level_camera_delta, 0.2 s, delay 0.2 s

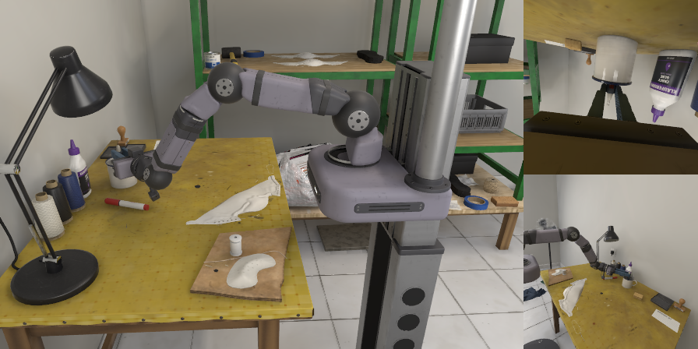R -435 459 1153, -62 8 78, -78 0 -62, 21. Camera 563, 0 42 91, 100 0 0

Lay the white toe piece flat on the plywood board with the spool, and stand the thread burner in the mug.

R500507500500500500492
